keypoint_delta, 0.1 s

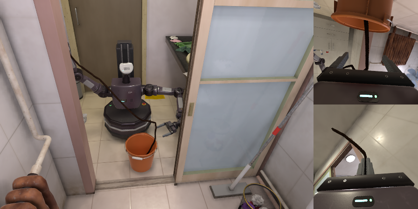R -706 298 1388, 3 -82 -57, -68 40 -61, 4. L 87 1183 1321, -89 14 -43, 44 9 -89, 104. Camera 1556, 2 56 83, 100 -4 0

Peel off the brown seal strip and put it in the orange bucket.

R500500500497502497503498503
